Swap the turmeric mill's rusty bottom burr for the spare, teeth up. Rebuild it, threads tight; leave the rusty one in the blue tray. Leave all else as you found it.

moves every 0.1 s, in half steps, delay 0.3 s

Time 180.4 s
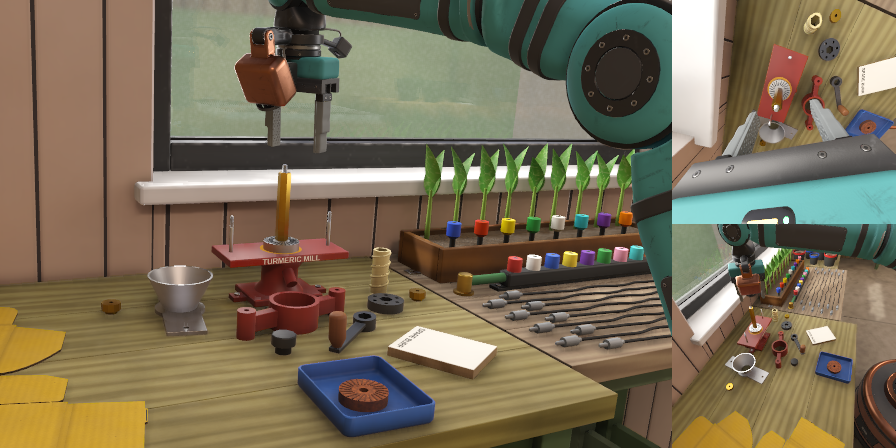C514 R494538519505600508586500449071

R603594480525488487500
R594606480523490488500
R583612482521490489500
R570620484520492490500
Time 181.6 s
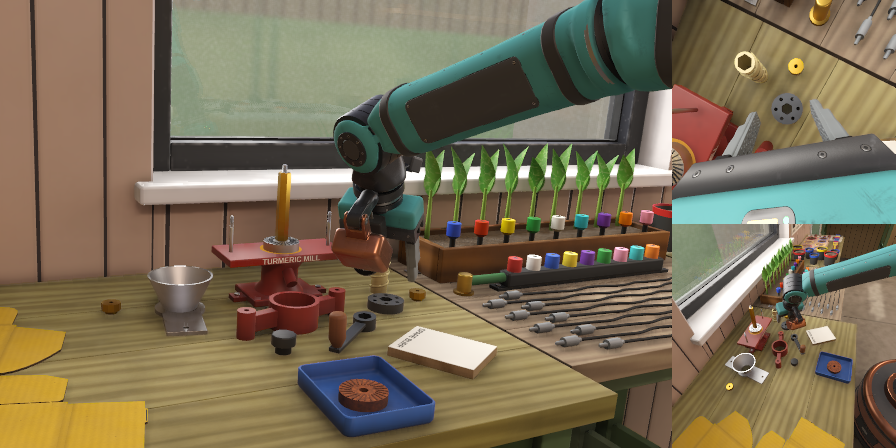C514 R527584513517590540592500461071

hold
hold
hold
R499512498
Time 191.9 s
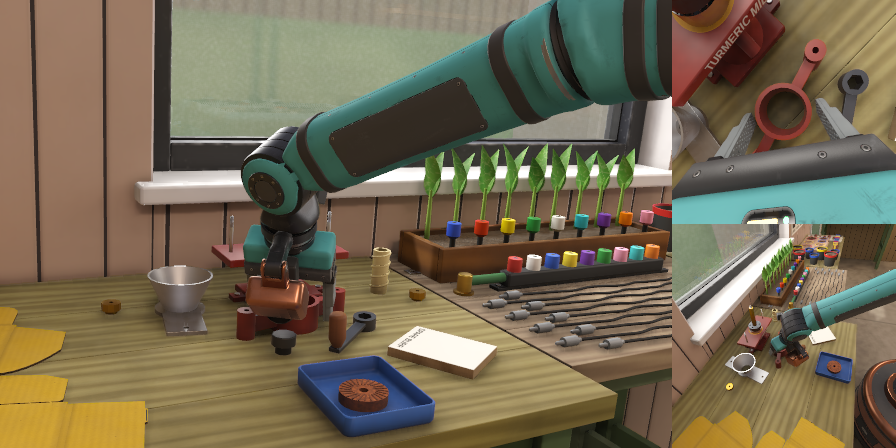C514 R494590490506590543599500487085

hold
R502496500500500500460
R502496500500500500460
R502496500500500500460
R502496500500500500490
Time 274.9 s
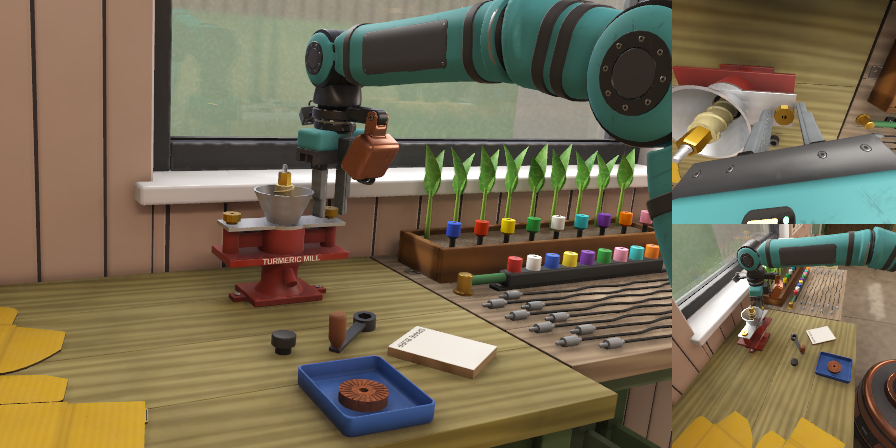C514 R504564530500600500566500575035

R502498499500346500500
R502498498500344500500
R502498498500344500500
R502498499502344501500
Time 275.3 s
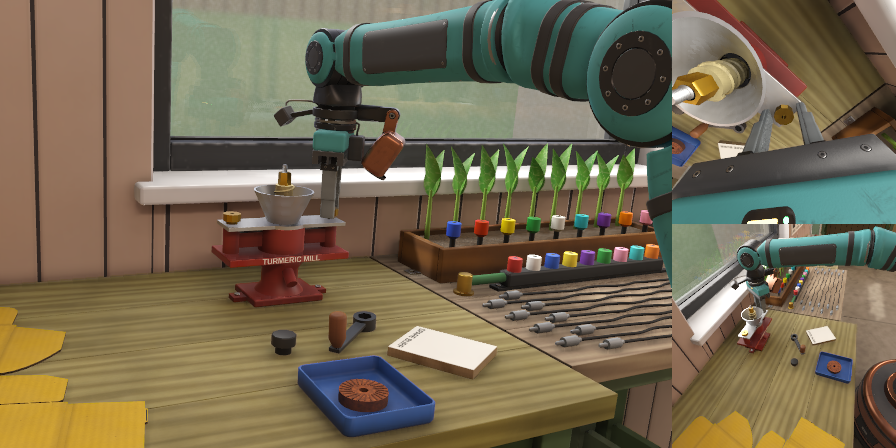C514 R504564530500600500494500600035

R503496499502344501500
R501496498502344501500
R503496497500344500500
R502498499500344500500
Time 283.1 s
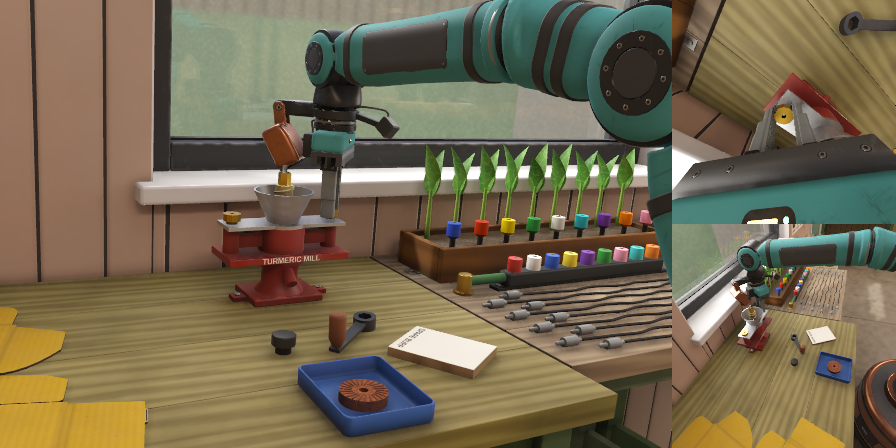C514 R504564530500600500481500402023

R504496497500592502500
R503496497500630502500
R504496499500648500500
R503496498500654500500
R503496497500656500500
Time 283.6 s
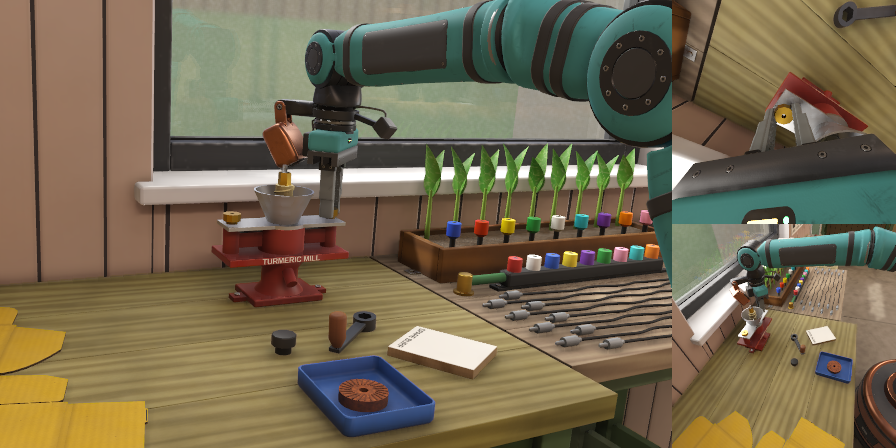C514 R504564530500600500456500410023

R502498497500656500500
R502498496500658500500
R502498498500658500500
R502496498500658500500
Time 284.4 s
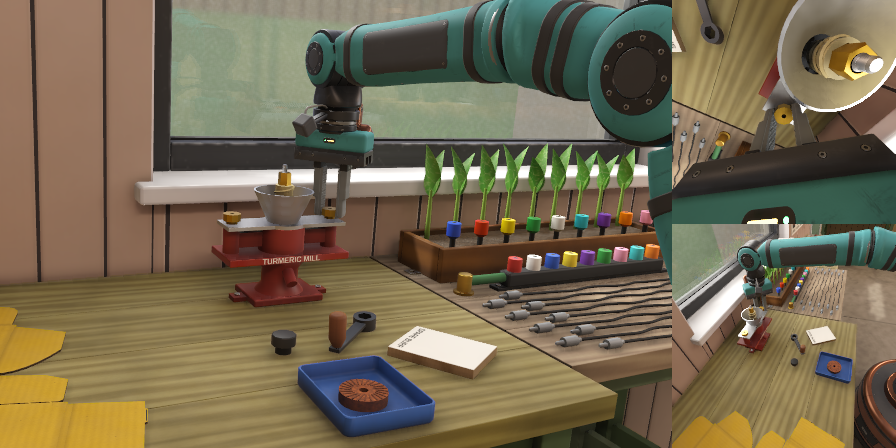C514 R504564530500600500414500552023

R501498498500656500500
R501496498500656500500
R502496498500656500500
R502498498500648500500
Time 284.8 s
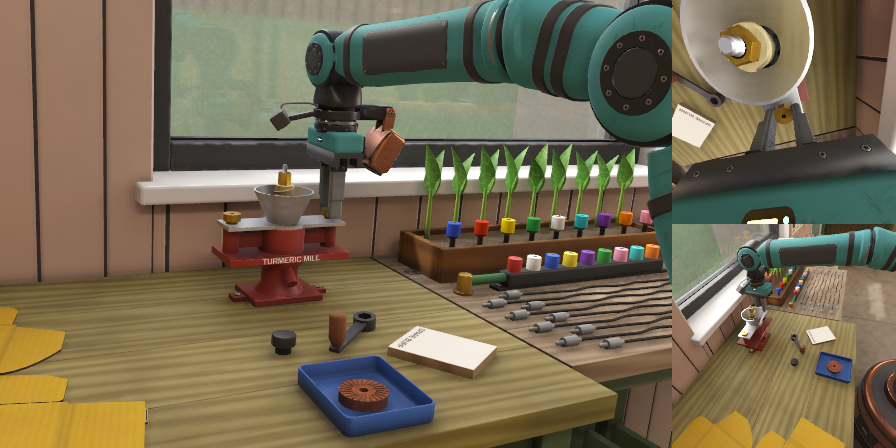C514 R505564530501600500481500598023

R501496497500610500500
R502496499500564500500
hold
hold
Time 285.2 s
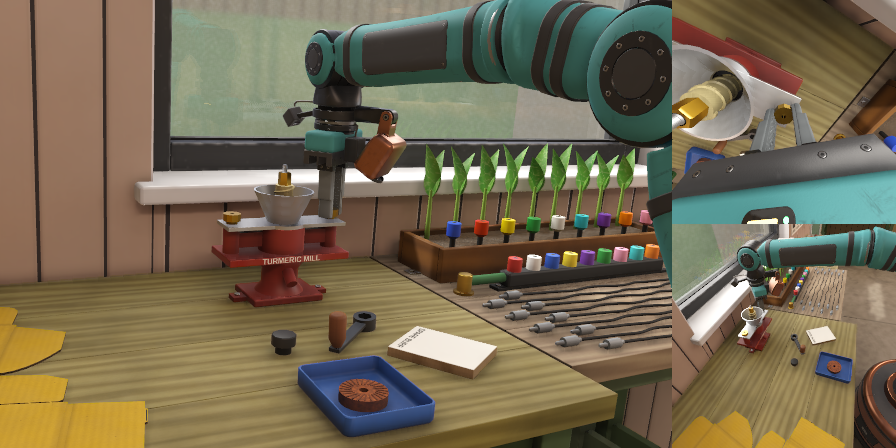C514 R505564529501600500559500581023

hold
hold
R501496499500500500512
hold
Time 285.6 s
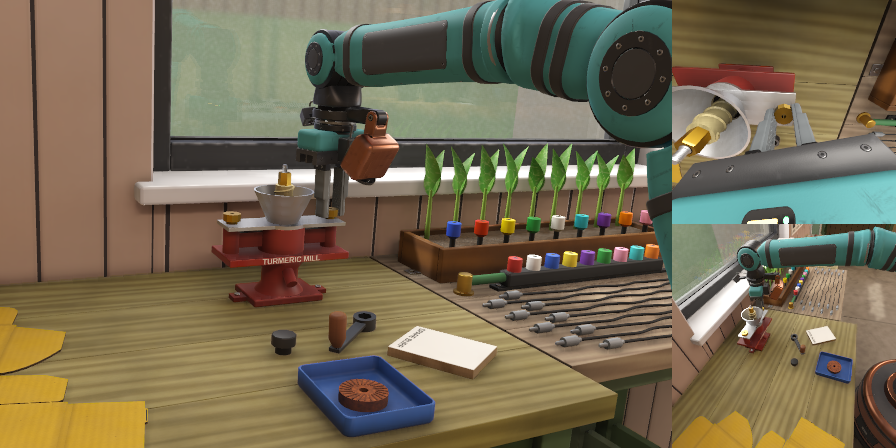C514 R505564529501600500573500569023

hold
R501498499
R501498499500476500500
R501498499500432500500
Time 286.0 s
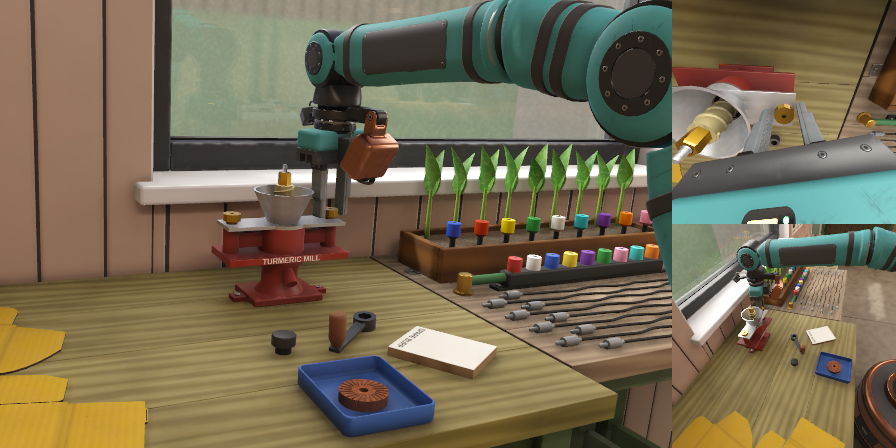C514 R504564529501600500573500569035

R501498499500386500500
R502498499501358502500
R502496499501348502500
R504496499501346502500
R504496497500344500500
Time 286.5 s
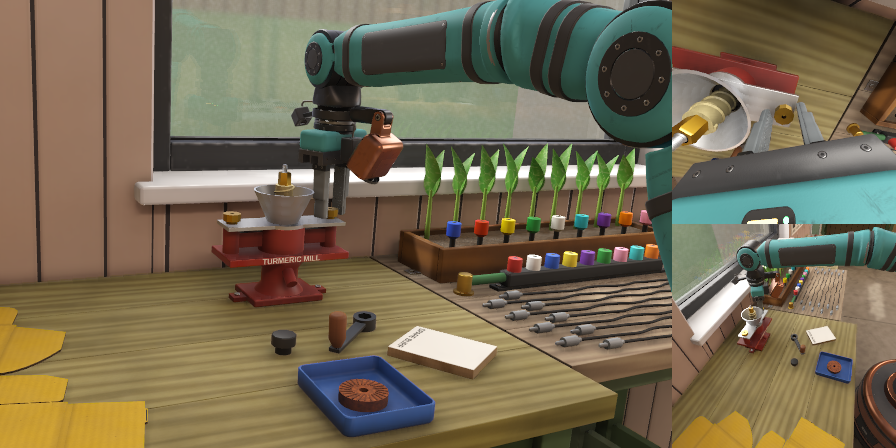C514 R504564529501600500544500590035

R502498498500344500500
R502498499500344500500
R501498498500344500500
R503496500502344501500
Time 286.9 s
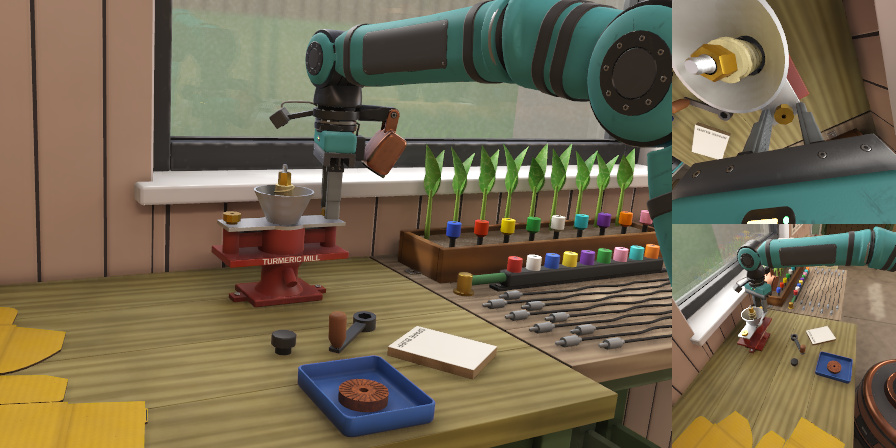C514 R504564529500600500464500593035

R502496499501344502500
R502496499501344502500
R502498499500344500500
R502498498500344500500
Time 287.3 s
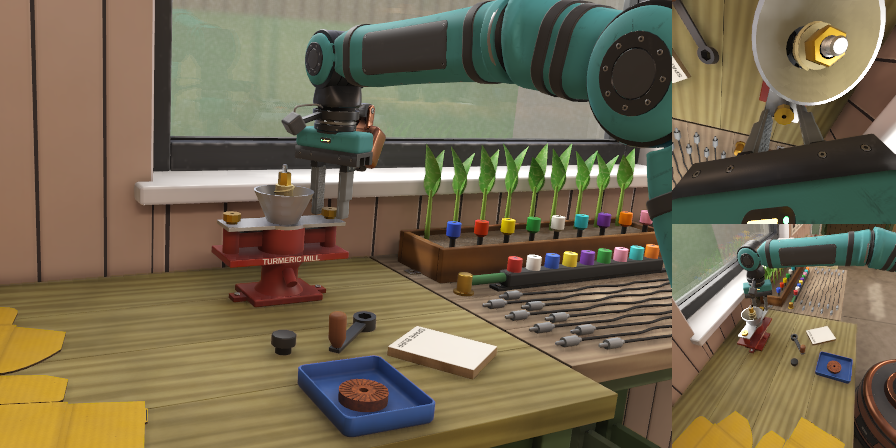C514 R504564529500600500407500536035

R502498498500344500500
R503496497499344502500
R503496499499344502500
R501496499499368501500
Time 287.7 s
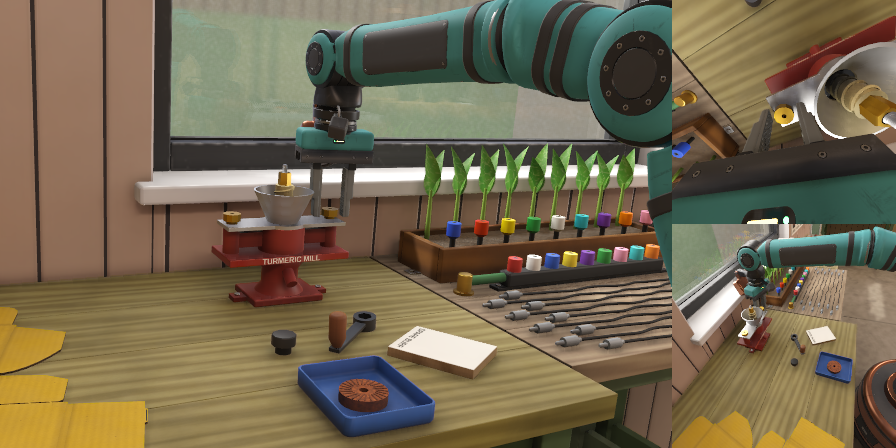C514 R504564530500600500411500454035

R502498499500412500500
hold
hold
hold
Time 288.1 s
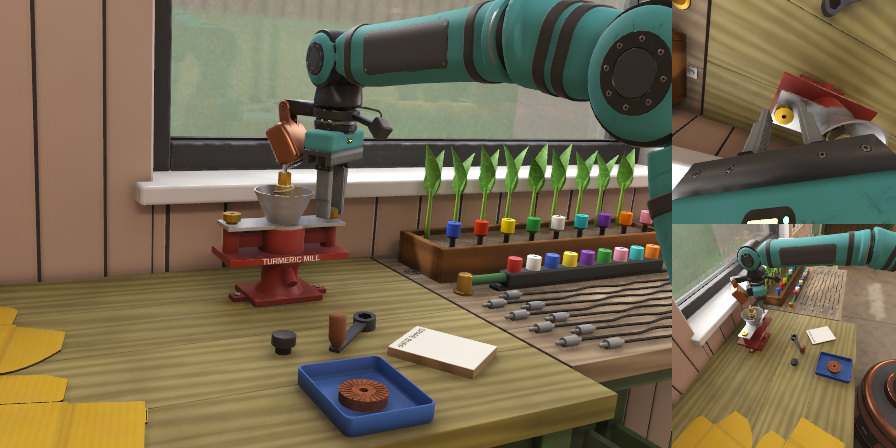C514 R504564529500600500470500405035

hold
R502496500500500502465
hold
hold
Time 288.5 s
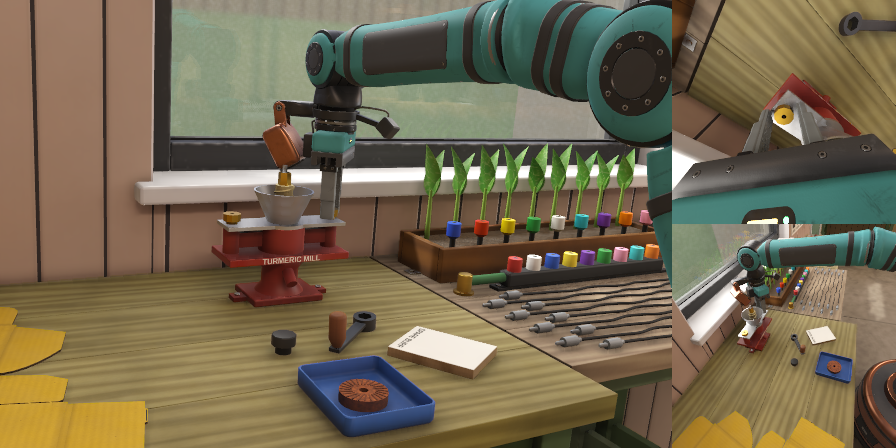C514 R504564529500600500481500402035

R502496498500500500500
R502496498500508500500
R502496498500546500500
R502496498500592500500
R502496500500630500500
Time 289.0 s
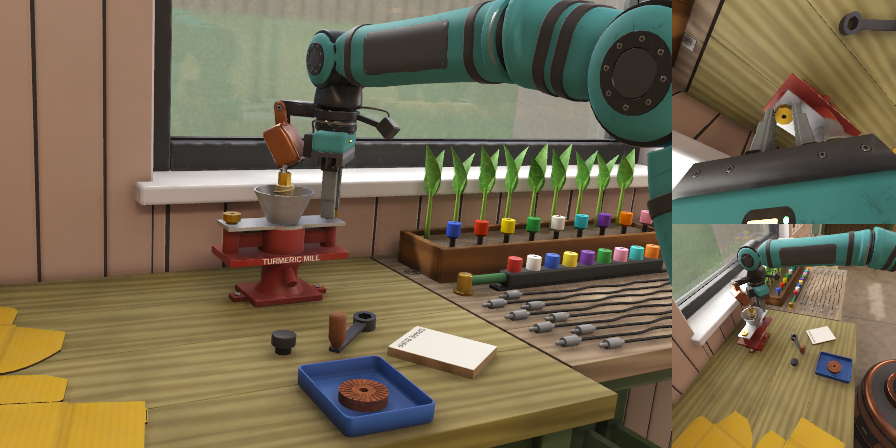C514 R504564529500600500481500402023

R502496499500648500500
R502496499500654500500
R501496499500656500500
R503496500500656500500
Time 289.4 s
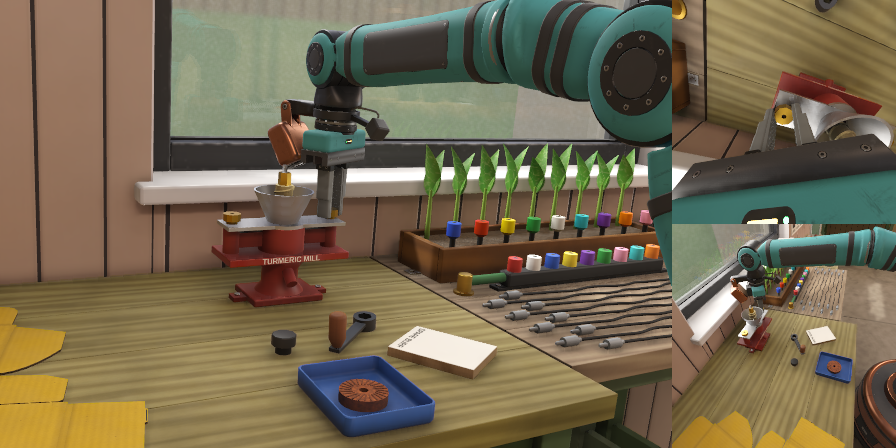C514 R504564530500600500432500427023

R503496499500656500500
R502496498500656500500
R502496498500656500500
R501496498500656500500
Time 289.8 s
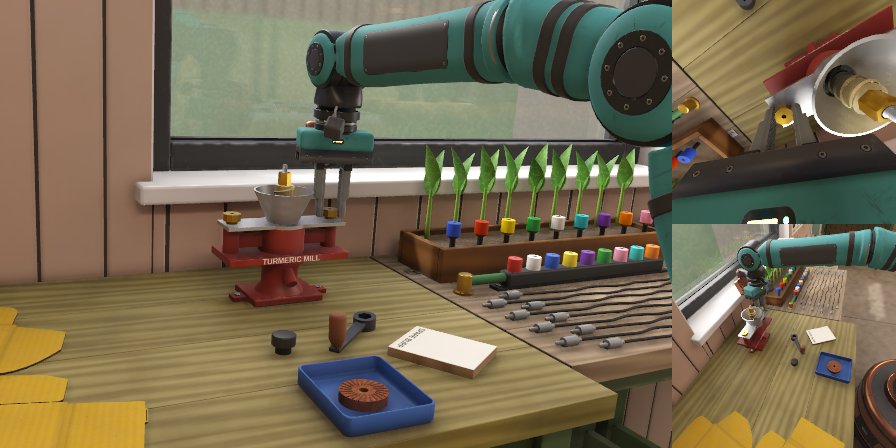C514 R504564530500600500400500502023

R502496499500656500500
R502496499500656500500
R501496498500656500500
R503496499500656500500
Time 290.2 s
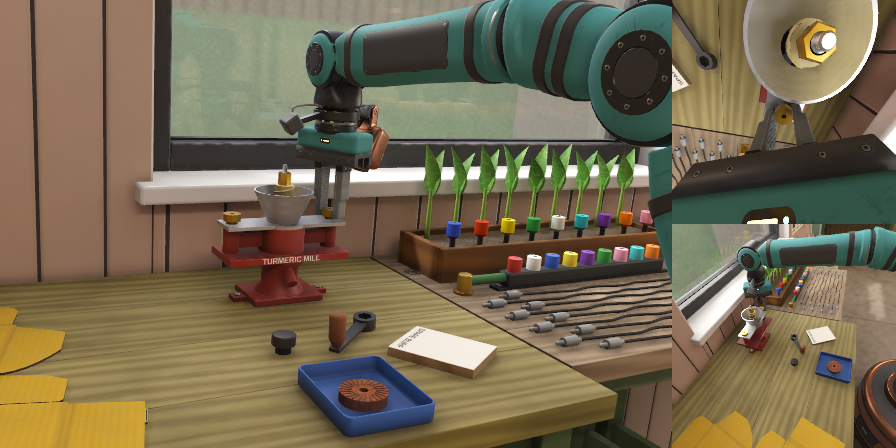C514 R504564530500600501434500575023

R502496499500656500500
R502496498500656500500
R502496498500650500500
R502496499500610500500
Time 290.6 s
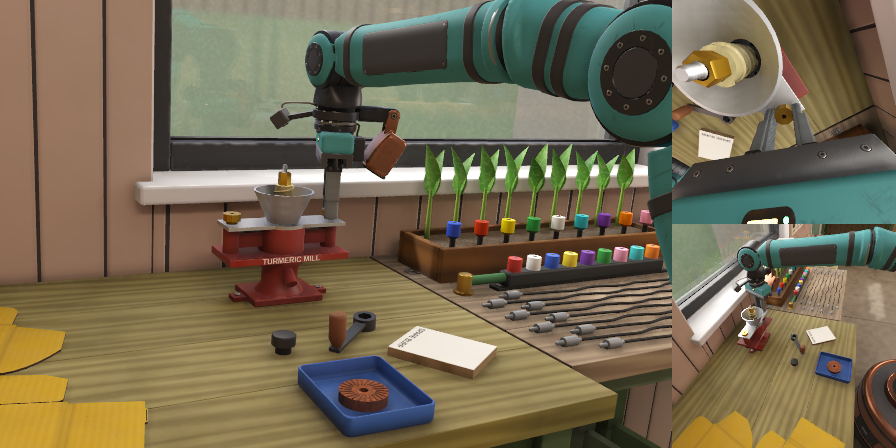C514 R504564530500600500512500599023

R502496499500564500500
hold
hold
hold
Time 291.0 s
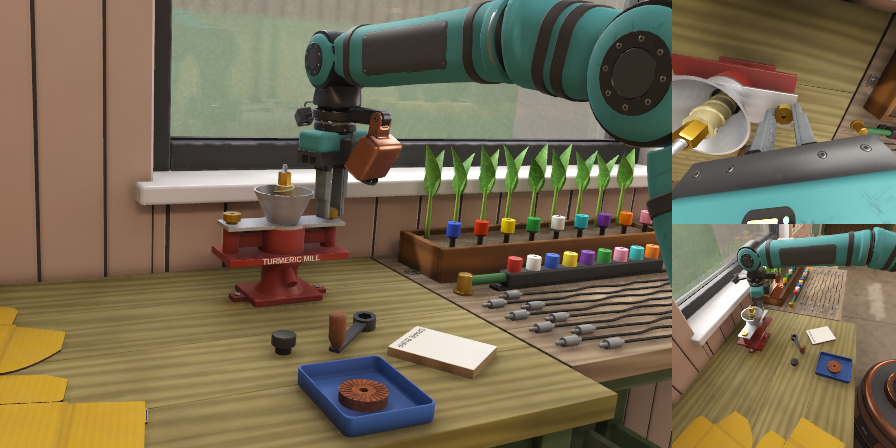C514 R504564529501600500571499571023

hold
R501496499500500500516
hold
hold
hold
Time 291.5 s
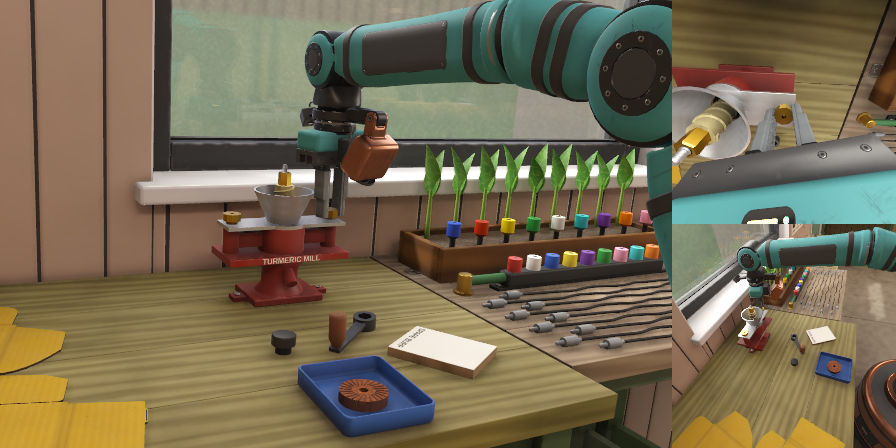C514 R504564529501600500573499569023

R503486497
R503466497
R501436496500498500500
R501408496500492500500
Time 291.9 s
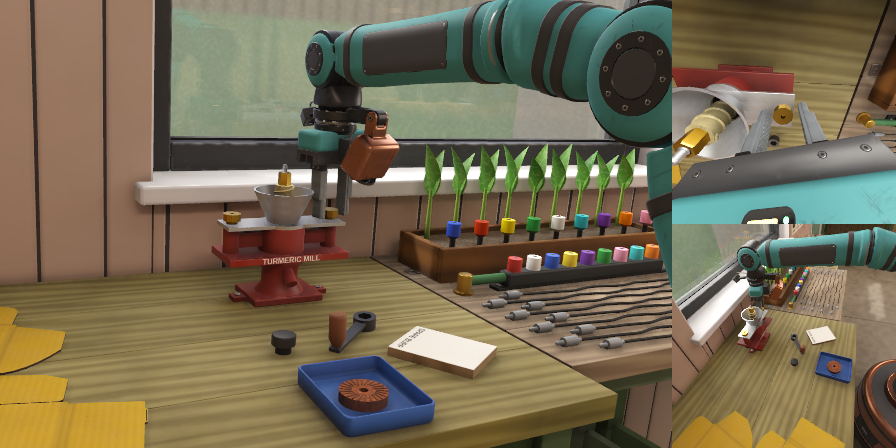C514 R505564530501600500573499568039

R505410480500468500500
R517438456500430500500
R530480425499396501500
R540516400498376501500
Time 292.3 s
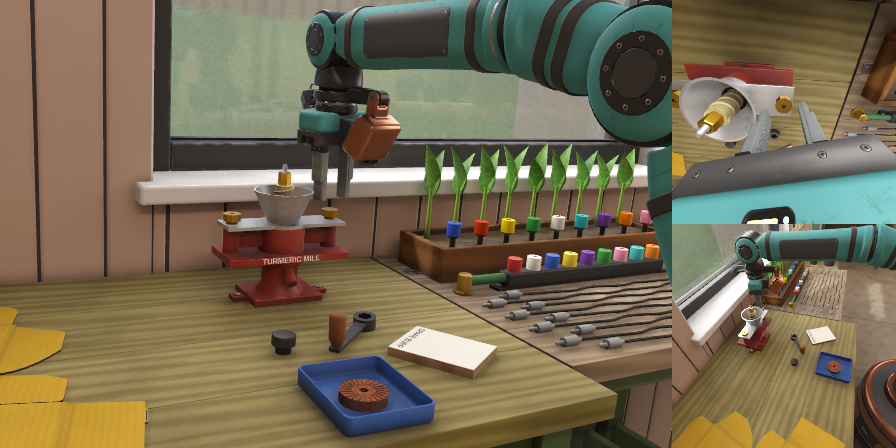C514 R505553529501600500570499571039

R545546387500372500500
R544566385500374500500
R543580388500378500500
R542588393500382500500
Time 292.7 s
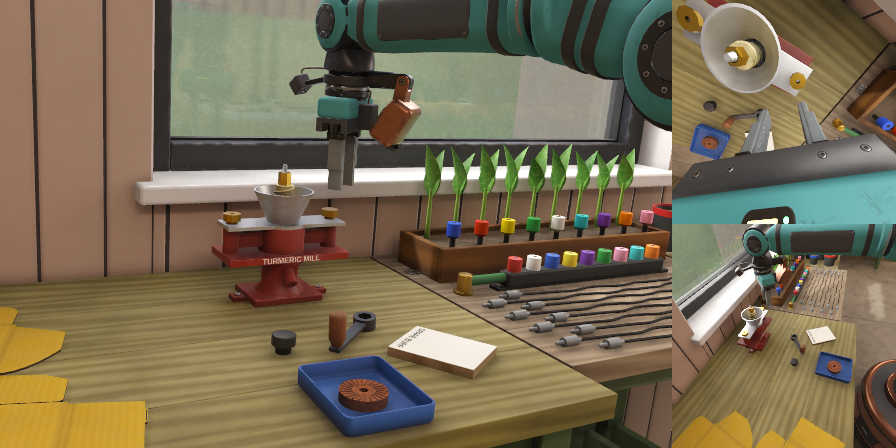C514 R509553516500600500519500598039

R538590404500390500500
R531586420500402500500
R524576441500420500500
R515562462500440500500
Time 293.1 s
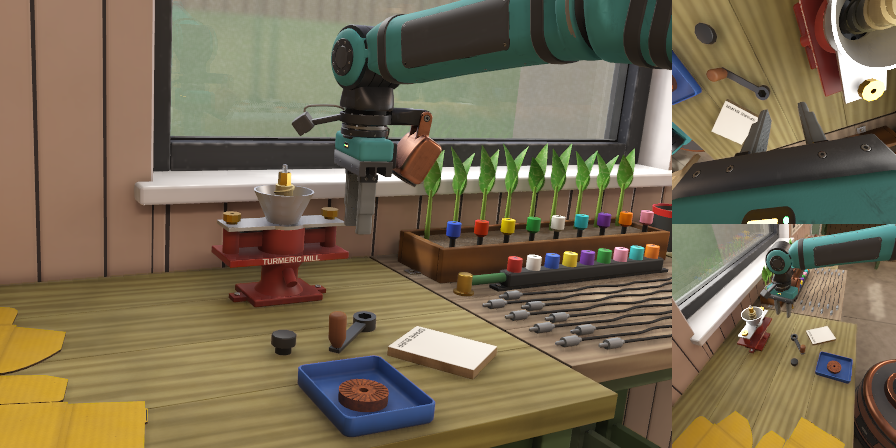C514 R516566500500600500456500590039

R510542479500460500500
R504522490500478500500
R503508494
R503500497
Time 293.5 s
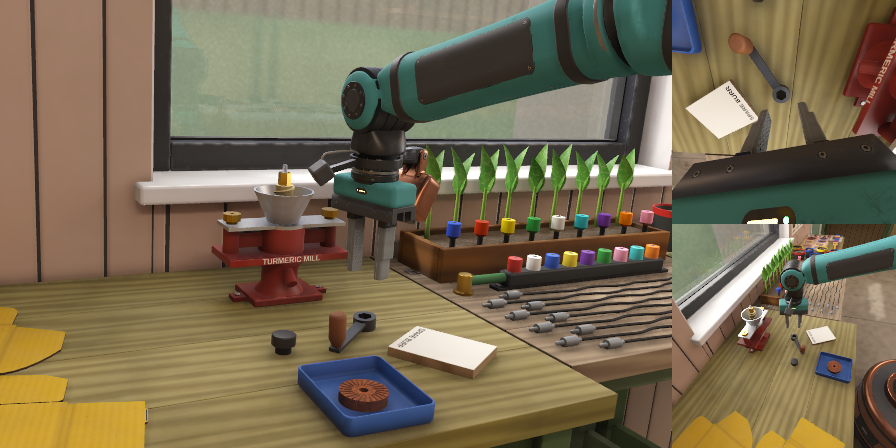C514 R518577492500600500426500567039

hold
hold
hold
hold
R502516499500500500507
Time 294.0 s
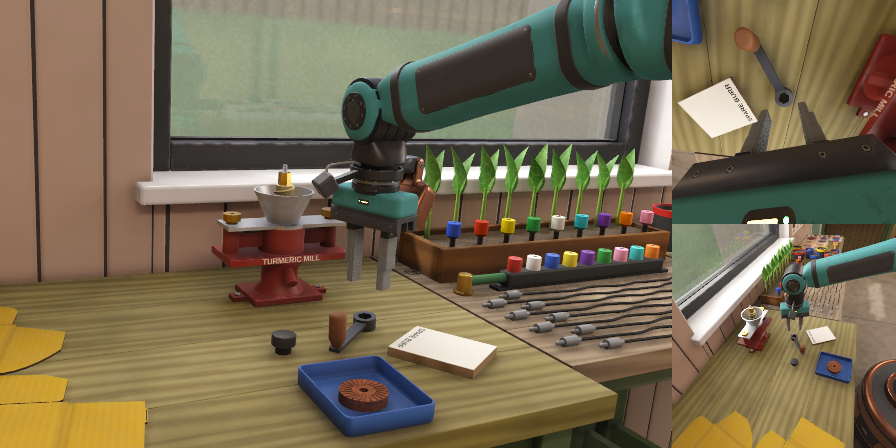C514 R519579492500600500423500564039

R502538499
R502562499
R502574499
R502568499
R502552499
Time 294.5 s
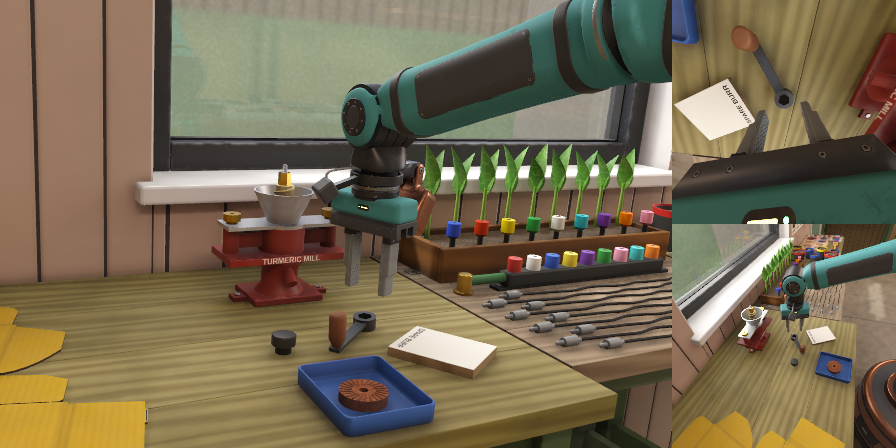C514 R519583492501600500423500564046

R502530499
hold
hold
hold
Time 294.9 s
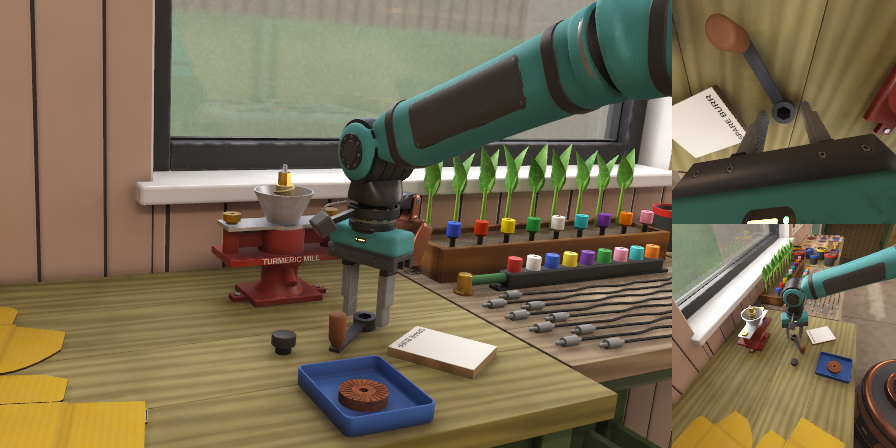C514 R519593492501600500423500564046

R502498499
hold
R502498499500500503460
R502498499500500503460
R502498499500500500460
R502498499500500500500
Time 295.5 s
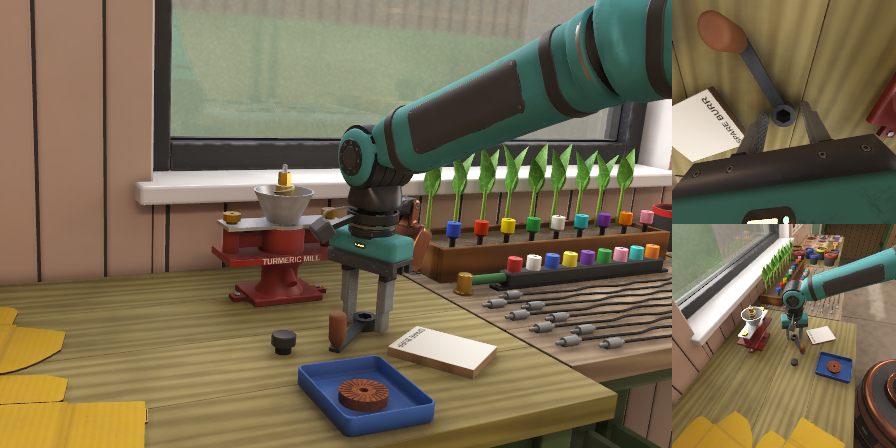C514 R519594492500600500423500564040

R500486497500496500500
R502464499500490500500
R498432501500472500500
R492398506498446501500
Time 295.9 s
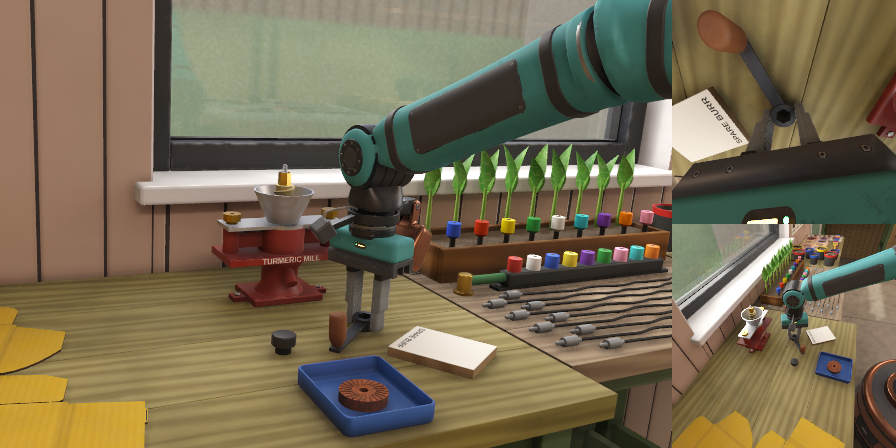C514 R519594492500600500423500564030

R484376515498418501500
R474368522496394501500
R466372530496378500500
R459382535496370499500
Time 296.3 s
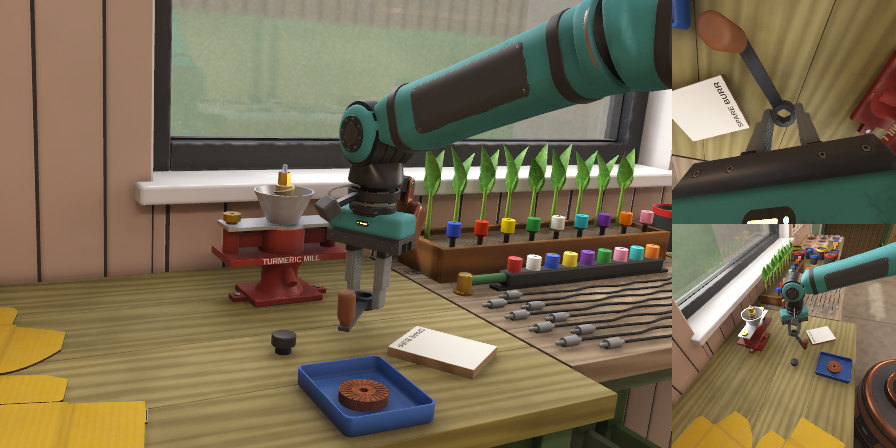C514 R518581493500600500410500545030

R455392539496366501500
R455402541498364500500
R454414543498362500500
R452422543499362497500
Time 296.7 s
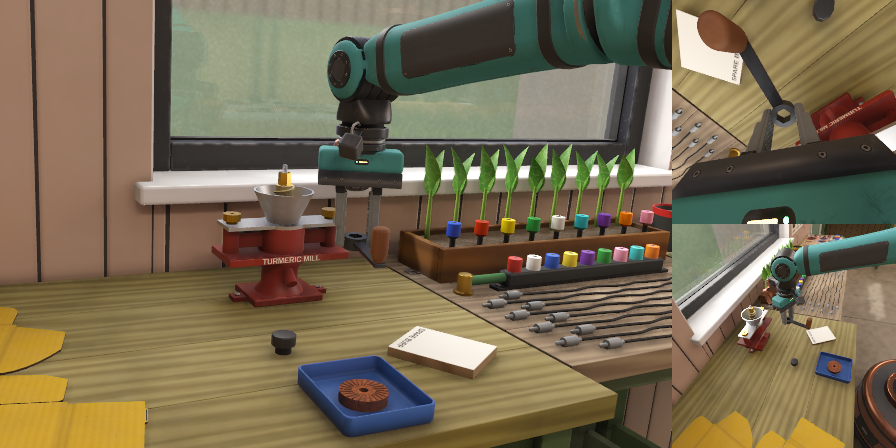C514 R512562498501600498402501479030

R452430545498364496500
R451436545498364496500
R451442545499364496500
R453450545499364498500
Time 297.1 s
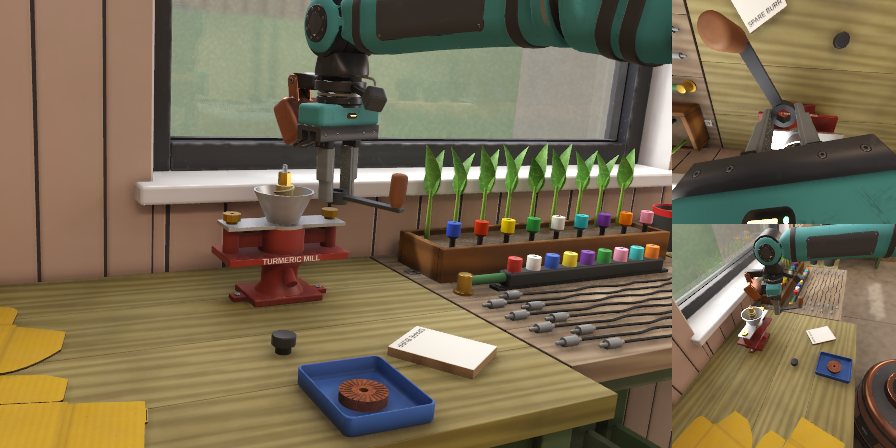C514 R504550505504600499442501419030

R454456543501364498500
R455464543502364498500
R455472541502362498500
R457482539503362497500
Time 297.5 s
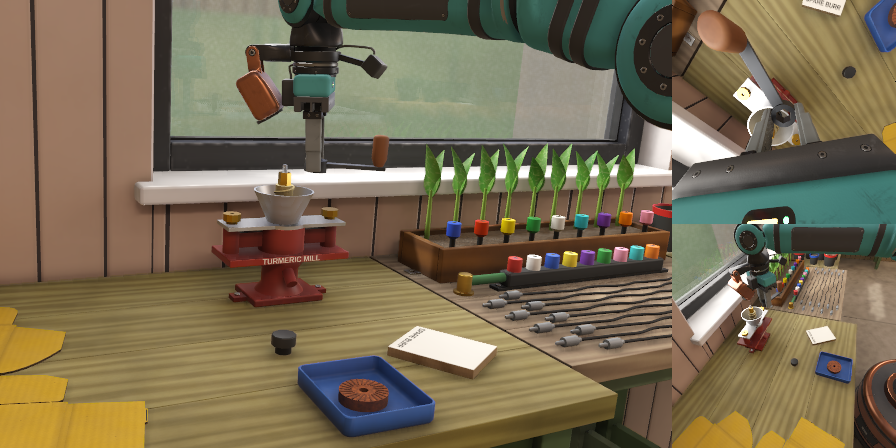C514 R496542512505600502511501401030

R465494534504372497500
R474508523504388498500
R485512513503416500500
R494510506
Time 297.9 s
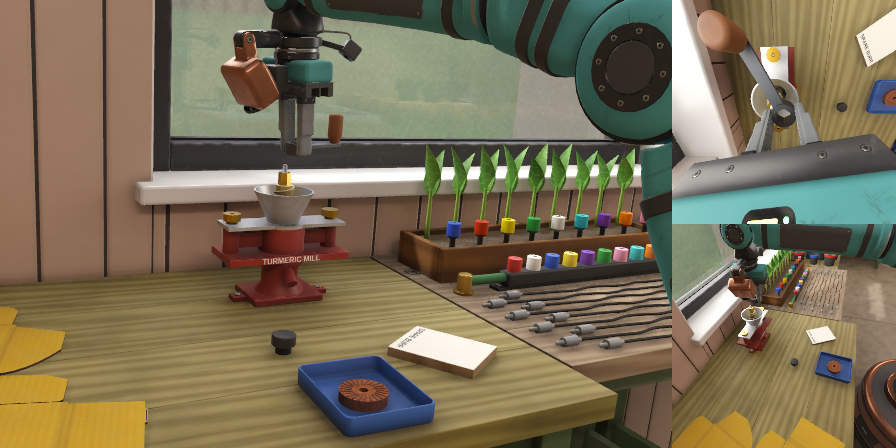C514 R489539518504600506575502434030

R499504503500476500500
hold
hold
hold
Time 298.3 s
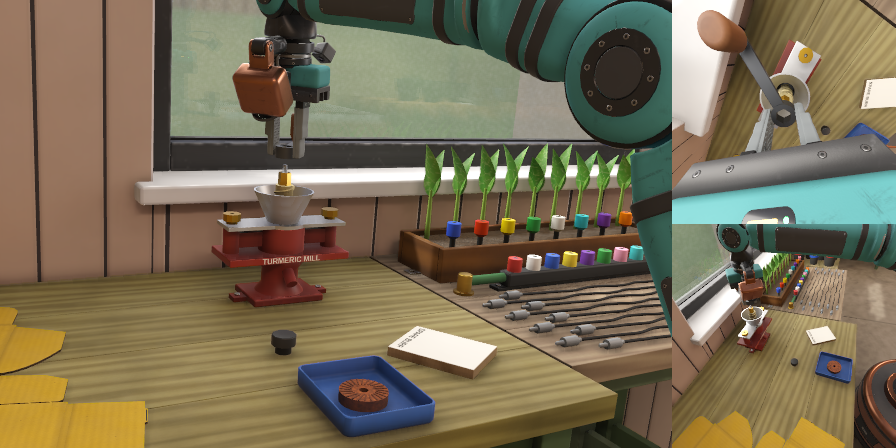C514 R487541520501600508593502465030

R504508499
R504518499502500499500
R504526499
R502526499
R502522499
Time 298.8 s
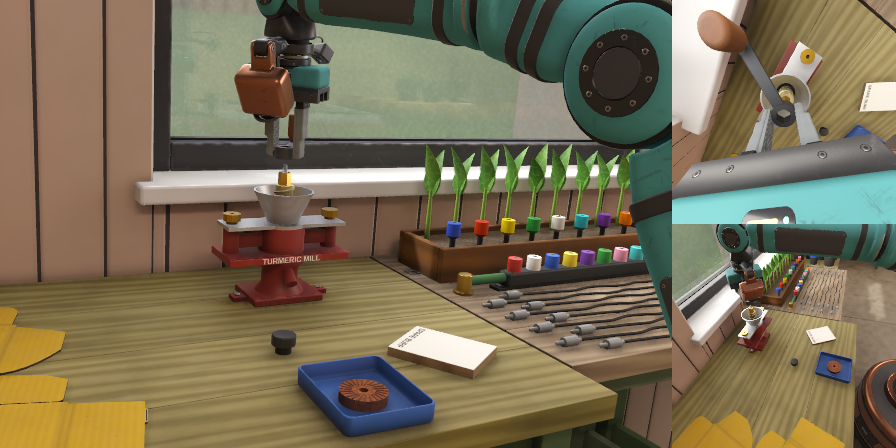C514 R487542520501600508594502466030

R502518499
hold
hold
hold
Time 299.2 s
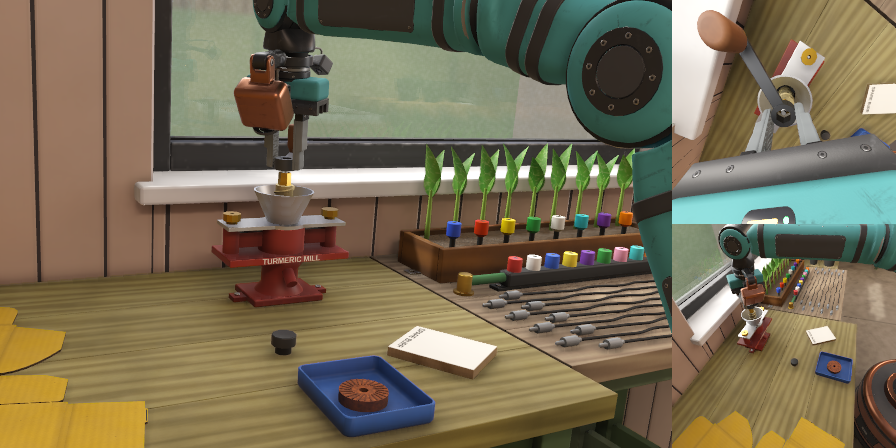C514 R487546520502600509594501466030

hold
hold
hold
hold
